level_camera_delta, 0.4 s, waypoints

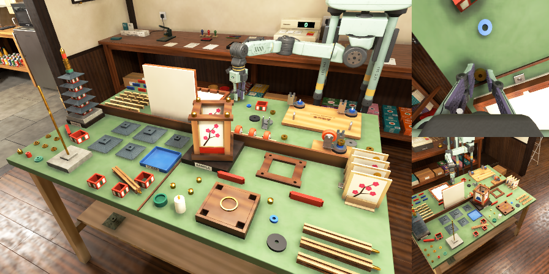R 144 615 1285, 0 100 0, -77 0 -64, 24. Base. Camera 642, -3 56 83, 100 5 0

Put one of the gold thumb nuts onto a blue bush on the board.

R504432498501499500490 B500500500
